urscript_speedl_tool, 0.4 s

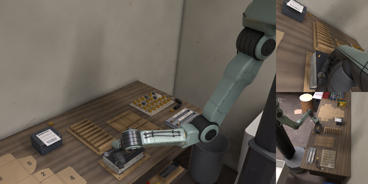R -63 849 856, 0 100 0, -33 0 94, 5, tips 21 39 128, 25 71 131, 8 54 76, -13 52 68. Base. Camera 899, 2 48 88, 100 -3 0

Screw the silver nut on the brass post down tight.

speedl(in_tool([-0.001, -0.003, 0.000, -0.01, 0.00, 0.60]), a=5)
rq_move(255)
set_thumb([0.000, 0.000, 0.000])
set_index([0.000, 0.000, 0.000])
set_middle([0.000, 0.000, 0.000])
set_ring([0.000, 0.000, 0.000])
set_base([0.000, 0.000, 0.000])
